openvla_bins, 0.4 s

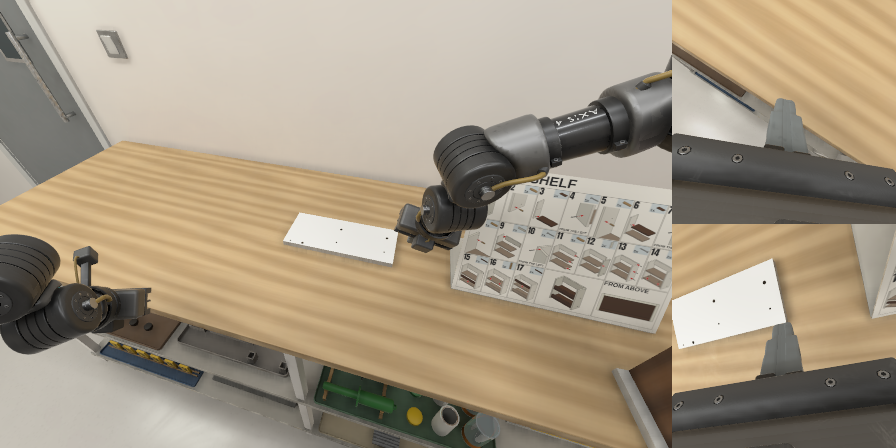R 171 32 624, -2 27 96, 94 34 -8, 0. L -404 149 580, -15 12 98, 99 -1 15, 0. Base. Head -4 42. Camera 586, 0 -74 -67

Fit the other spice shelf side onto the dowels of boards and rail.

135 135 204 193 143 96 1 193 85 167 147 130 130 1 128 128 128 128 128
